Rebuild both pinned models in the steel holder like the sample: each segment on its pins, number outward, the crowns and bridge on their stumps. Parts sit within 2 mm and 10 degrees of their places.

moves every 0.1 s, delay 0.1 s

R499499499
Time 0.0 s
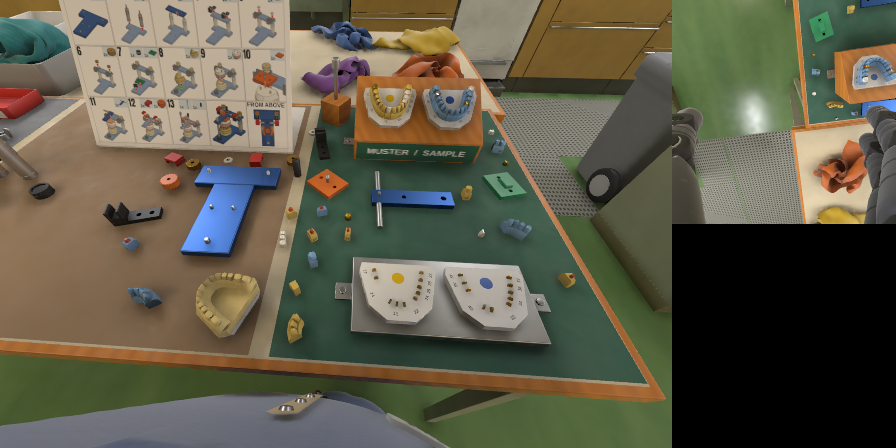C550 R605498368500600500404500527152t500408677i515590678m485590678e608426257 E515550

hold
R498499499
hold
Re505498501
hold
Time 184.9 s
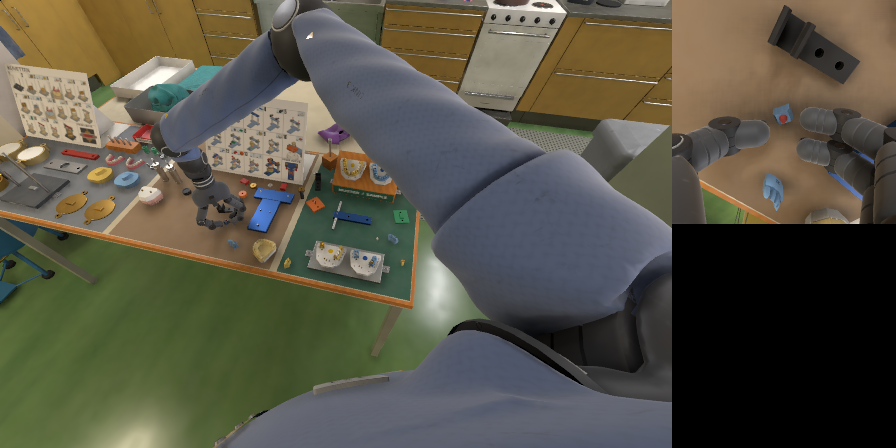C552 R403687397508599493587496548024t500476658i515523660m485523660e487544378 E480552

R500506498e499514500
hold
hold
Rt500505500i500497500m500496500
Rt500506500i500495500m500495500
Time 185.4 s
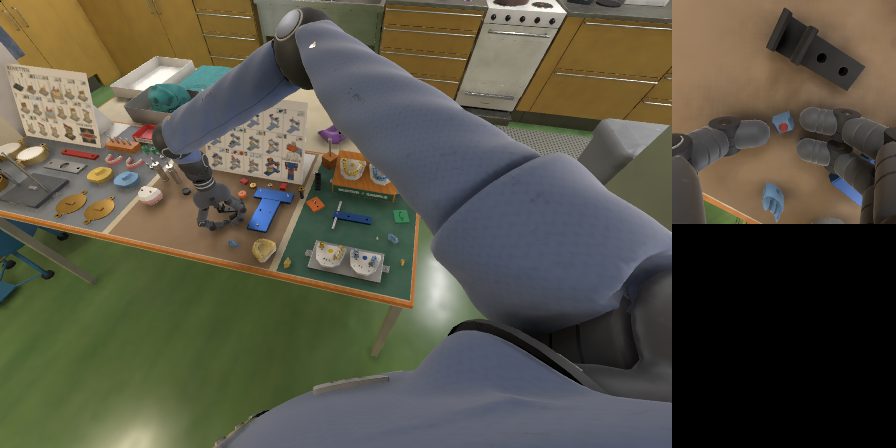C552 R403688398508599494587496548022t500477658i515522660m485522660e487545379 E480552

Ri500495500m500495500
Rt500503500i500495500m500495500
Rt500502500i500495500m500495500
Rt500503500i500495500m500495500
Rt500498500i500501500m500495500
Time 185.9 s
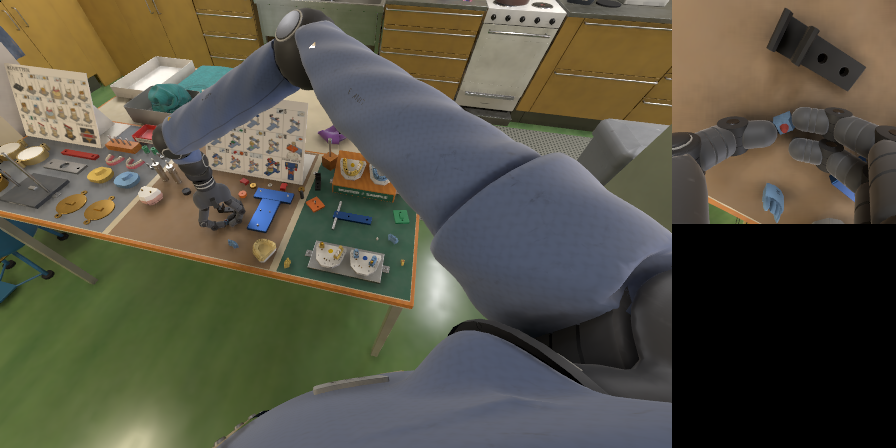C552 R403688398508599494587496548010t500483659i515515660m485514660e487545379 E480552

Rt500498500i500501500m500495500
Rm500495500
Rt500502499i500499499m500500499
Rt500504499i500497499m500499499
Rt500504499i500496499
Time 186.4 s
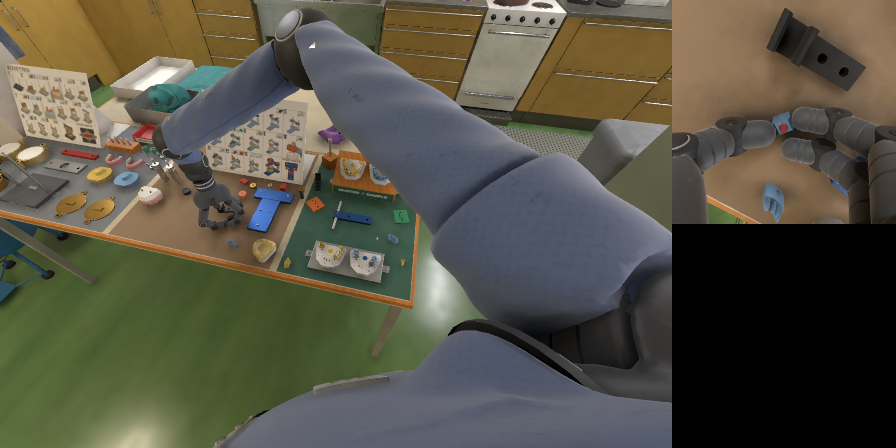C552 R403688398508599494587496548008t500482658i515516660m485509660e487545379 E480552

Rt500503499
Rt500503499
Rm500499500
Ri500496498
hold
R500498499
R503490498500502500500
R507480497500507500500
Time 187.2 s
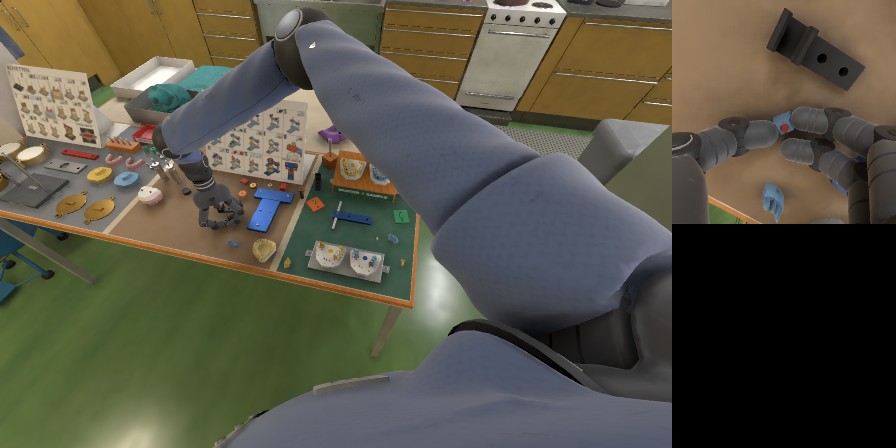C552 R404686397508599494588496547006t500483659i515515660m485508659e488544379 E480552

R520471495500519500500
R533466492500530500500
R540468490499537500500
R543474488499540499500
R543481488498541499500
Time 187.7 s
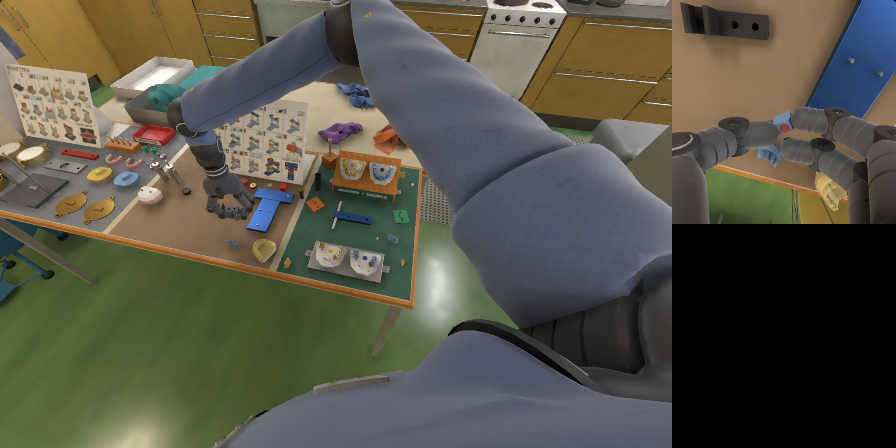C552 R420671393503600492600496494006t500483659i515515660m485508659e515538389 E480552

R542486487498541499500e559507513
R542491486498541499500e558510510
R542495486499541499500e558514507
R542498486499541499500e557516504
R542499486499541499500e555515502
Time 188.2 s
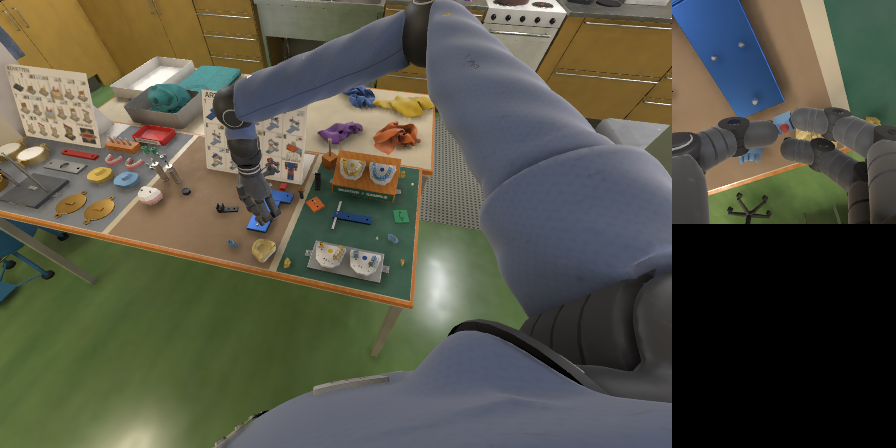C552 R443665386495600491567497425006t500483659i515515660m485508659e548541394 E480552

R540497487499540500500e553513500
R540499486499540500500e551513497
R540501485498541499500e548513495
R539501486499541499500e546512493
R539500486499540499500e545511492
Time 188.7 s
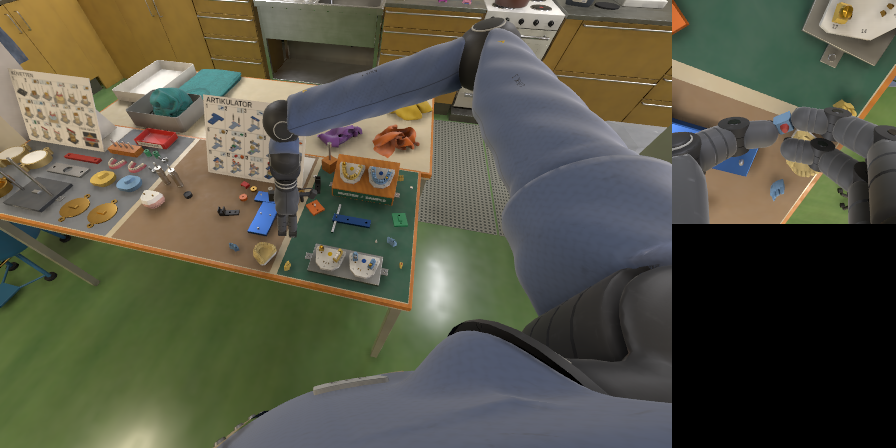C552 R465672380490599497495496400006t500483659i515515660m485508659e575554392 E480552

R538497487499540500500e542506491
R539500486499541499500e540507490
R538497487499541499500e537504490
R537498487499541499500e534503489
R538500486499540499500e532506489
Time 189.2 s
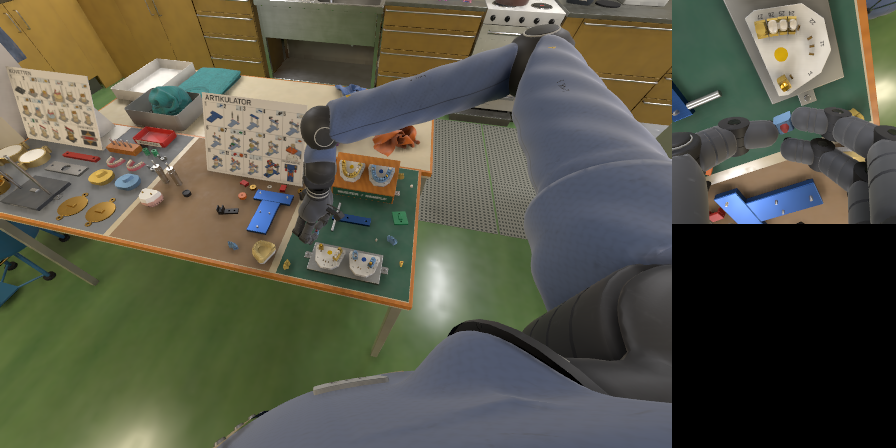C552 R486669373490599504427495432006t500483659i515515660m485508659e596554387 E480552

R537497488500540499500e531501489
R538501488499541499500e529504488
R537498490499541499500e528500488
R537500488499541499500e526502488
R537499489500541499500e526500487
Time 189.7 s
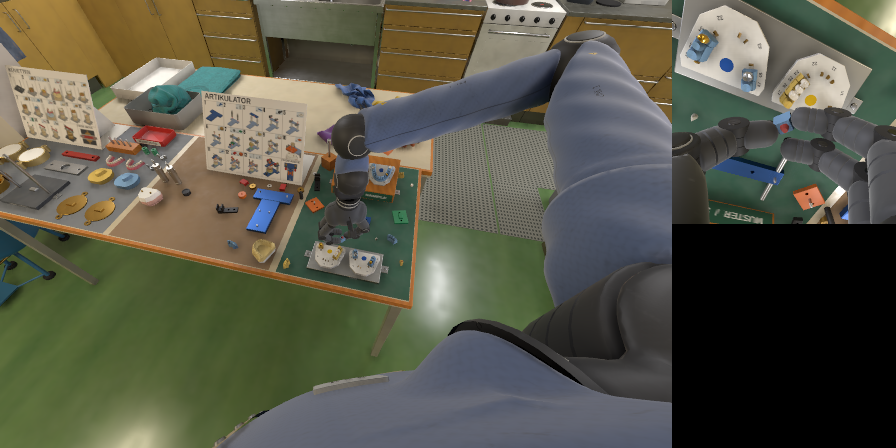C552 R507667368495599510400495502006t500483659i515515660m485508659e611553381 E480552

R537500490500540499500e527501486
R536500490499540499500e526500486
R535505490499538499500e525502486
R529507493500531499500e519493489
R521508495500523499500e509483494
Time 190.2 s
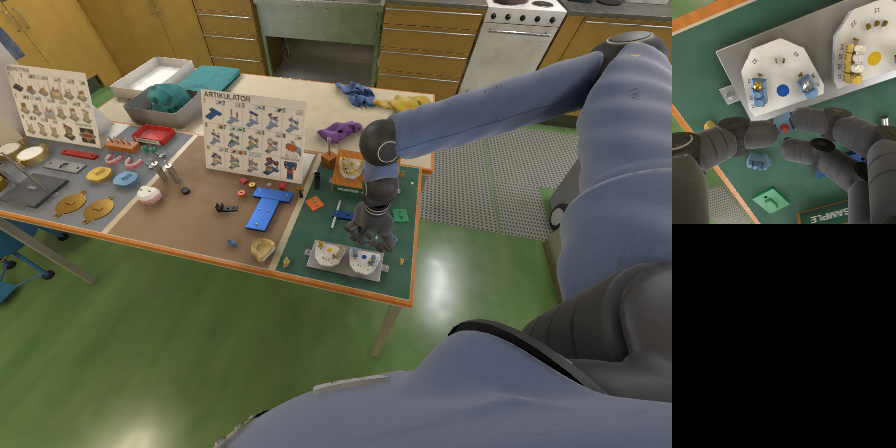C552 R526668363503599510426495567006t500483659i515515660m485508659e623551374 E480552

R512514496500515499500e502486499
R507518496500508499500e501500499
R503512498e504504498
Re506503497
hold
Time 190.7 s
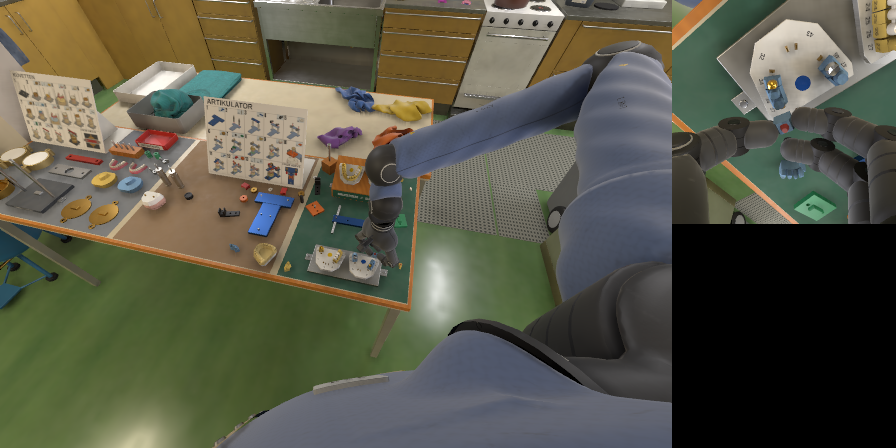C552 R530683363505599509436496577006t500483659i515515660m485508659e623556375 E480552

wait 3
R499498499
hold
R499498499
hold
hold
R499503498500501501500
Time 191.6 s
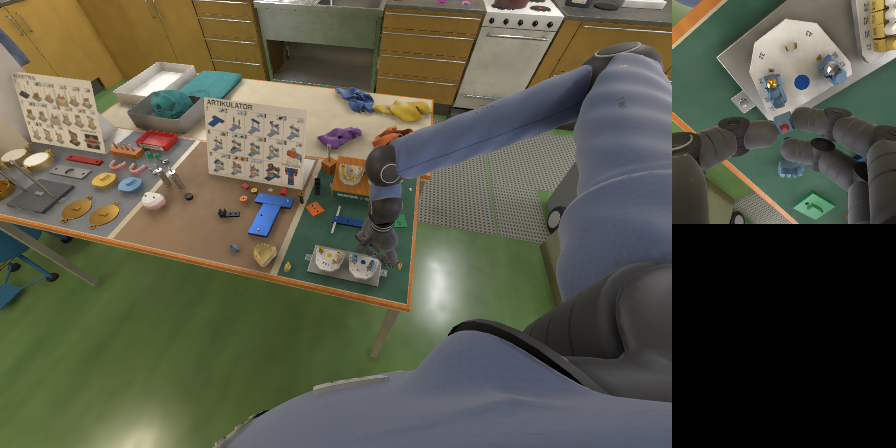C552 R530682363505599509436496577006t500483659i515515660m485508659e622556375 E480552

R500508498499501501500
R500510498
R499509499
R499506499
R499503498
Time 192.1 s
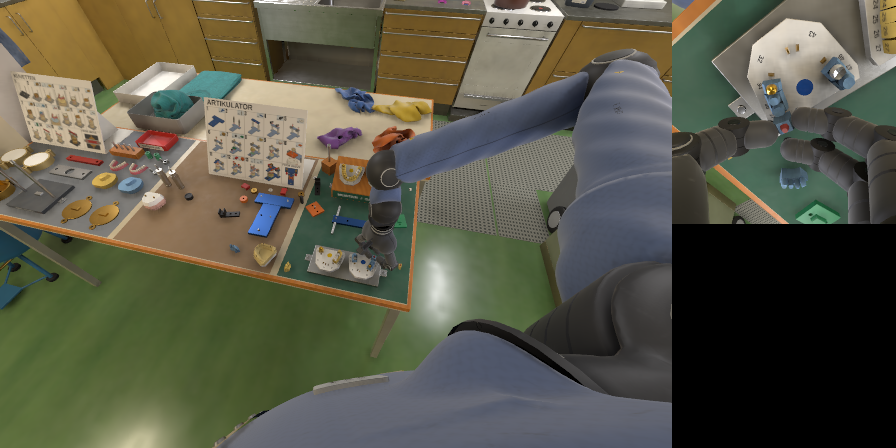C552 R530687362504600508437496577006t500483659i515515660m485508659e623559374 E480552

R499501497
hold
R499499498
R499499498
hold
R500500499
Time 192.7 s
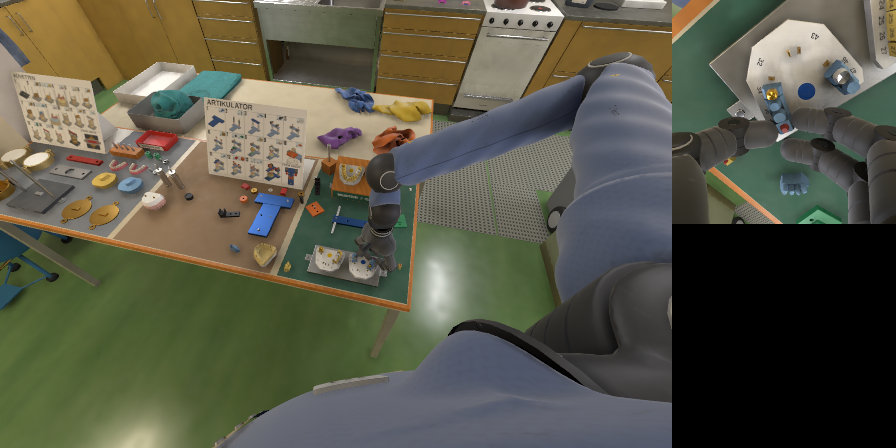C552 R530688362504600508437496577006t500483659i515515660m485508659e623560374 E480552

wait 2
R499499499
hold
R499501499
R499502499
hold
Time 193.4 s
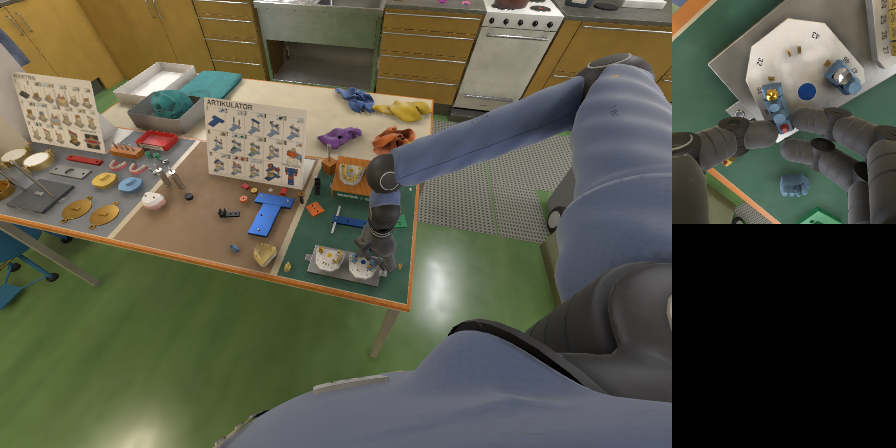C552 R530689362504600508437496577006t500483659i515515660m485508659e622560374 E480552

hold
hold
Rt500501499i500498499
Rt500499500i500499500
Rt500498500i500502500m500502500
Rt500497500i500503500m500503500
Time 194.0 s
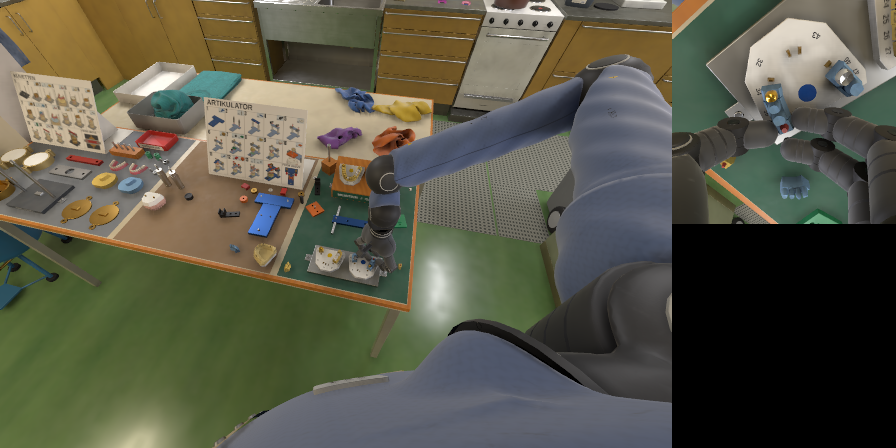C552 R530689362504600508437496577008t500482659i515516661m485508659e622560374 E480552

Rt500496500i500505500m500505500
Rm500510500
Ri500502500
Rm500506501
Rm500503501
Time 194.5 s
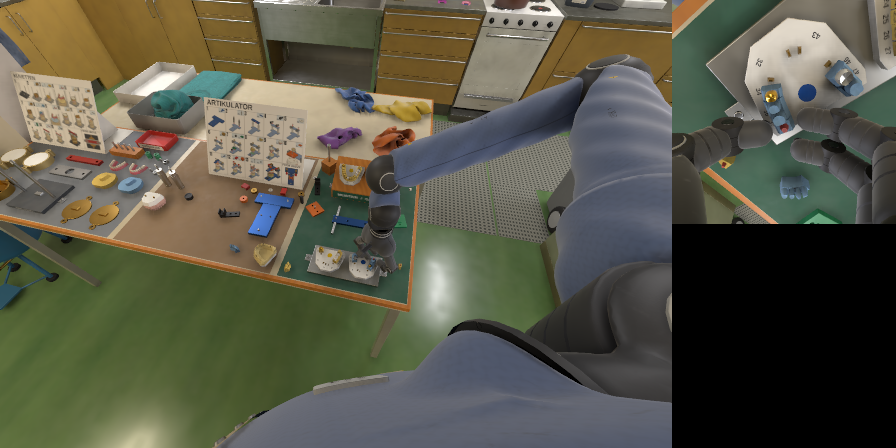C552 R530689362504600508437496577019t500478659i515520661m485519660e622560374 E480552

hold
R500495498
R499487498
R499474499t500493500i500508500m500508500e506485497
R499460499t500485501i500516502m500517503e508476496
R499448500t500484506i500517506m500517506e511471495
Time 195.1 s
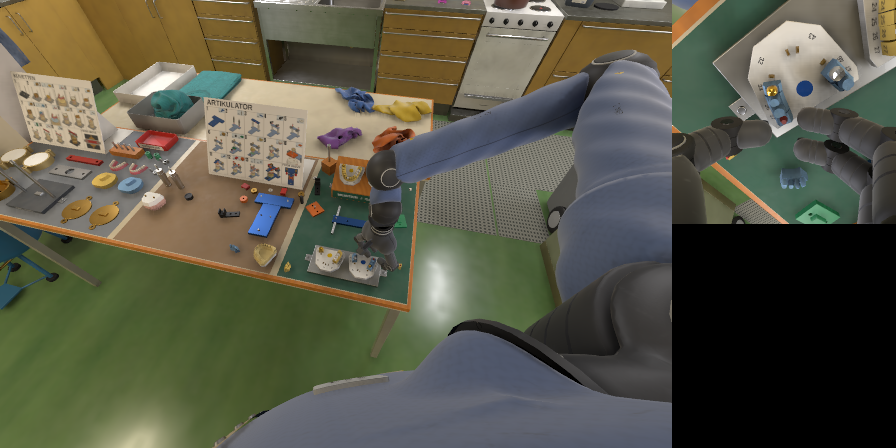C552 R530683362504600509437496577027t500474659i515524661m485524660e624555373 E480552

R501441502i500511505e513467492
R504447513499499500500e518471487
R509461529499497500500
R515480544498496499500
R519489558499495500500
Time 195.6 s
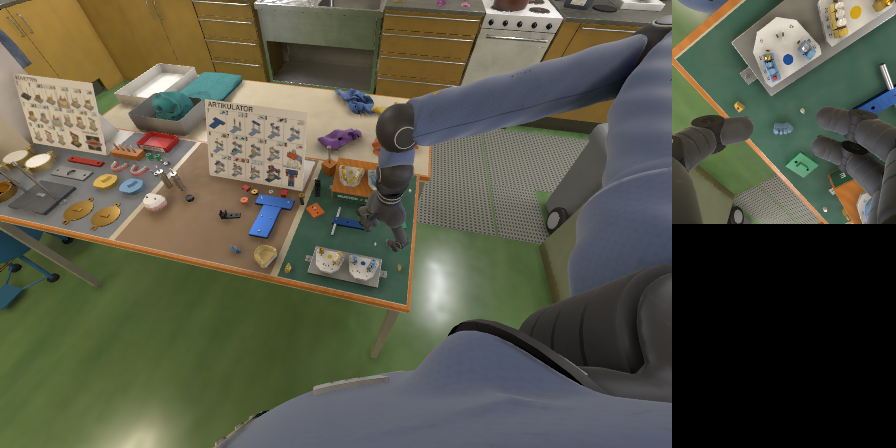C552 R533658371503600508435496576055t500461665i515538666m485538666e634542368 E480552

R521498563499495500500
R522499563499495500500e512499490
R522498563500495500500e507497494
R521497564500495500500e503499498
R522498563500494500500e497499502
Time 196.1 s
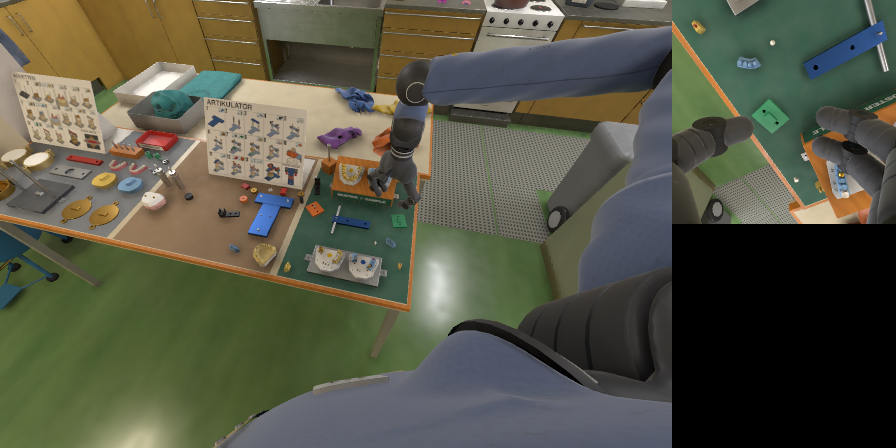C552 R545656405501600504428498569055t500461665i515538666m485538666e638540363 E480552

R522500563500494500500e493501506
R522498564500495500500e488500509
R521499563500495500500e483499513
R521500562500495500500e479502516
R521499563500495500500e473501519
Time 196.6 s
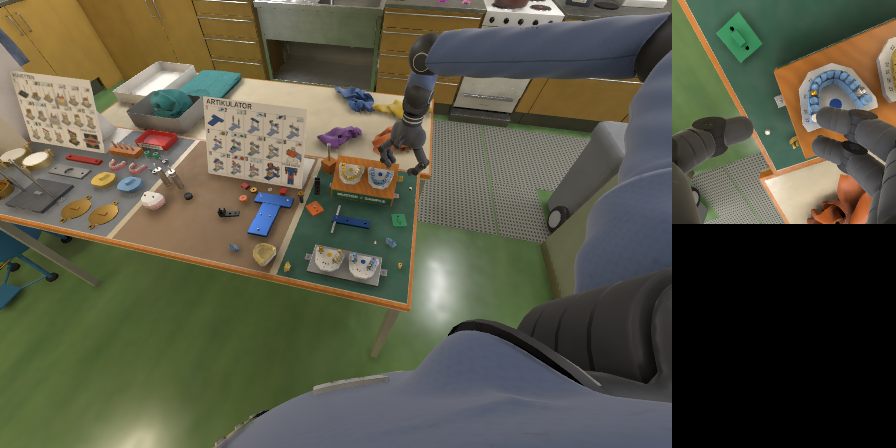C552 R557656440500600501421500561055t500461665i515538666m485538666e630539369 E480552

R519509555501495499500e471506519
R515522542501496499500e472513518
R509536526e477519515
R503551511
R500553501
